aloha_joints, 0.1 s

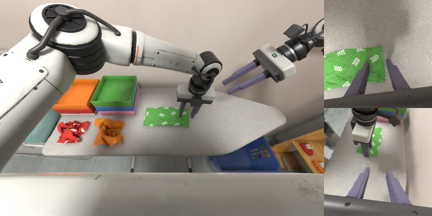R joints 59 62 -44 88 -67 92 115, 470 -272 1029, 0 64 -77, 100 0 0, 44. L joints 100 -13 -111 71 -73 73 -104, 414 -117 904, 0 4 -100, -7 -100 -4, 46. Torso joints 385. Base. Head 0 55. Camera 142 0 1343, 57 0 -82, 0 -100 0
[1.744, -0.233, -1.945, 1.245, -1.273, 1.279, -1.818, 0.36, 1.038, 1.090, -0.769, 1.544, -1.169, 1.611, 2.003, 0.34, 0.385, 0.000, 0.000, 0.000, 0.001, 0.959]

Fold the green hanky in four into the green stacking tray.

[1.727, -0.235, -1.958, 1.243, -1.285, 1.266, -1.812, 0.36, 1.038, 1.090, -0.769, 1.544, -1.169, 1.611, 2.003, 0.34, 0.385, 0.000, 0.000, 0.000, -0.001, 0.958]
